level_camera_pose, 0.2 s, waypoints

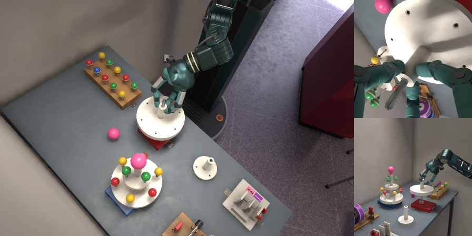R 71 719 431, -29 86 -43, 96 25 -15, 20, tips 0 -21 152, 12 7 151, -17 10 152. Camera 913, 14 87 47, 99 -15 0
R518680358471586457596525485020t500500500i500500500m500500500

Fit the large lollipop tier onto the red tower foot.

R518698358470586457595525484006t499509496i500499500m509489495
